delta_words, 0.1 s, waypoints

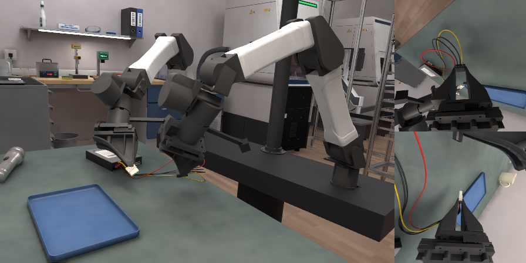R -142 245 692, 7 70 -71, -2 -72 -70, 7. L -16 250 687, -45 83 33, 15 43 -89, 22. Camera 312, 1 23 97, 100 -6 0

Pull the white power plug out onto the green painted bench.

R right 32 near 28 tipnear 5 cw 2 tipleft 3 close 7 L down 7 near 37 tipnear 11 ccw 4 tipleft 3 close 10
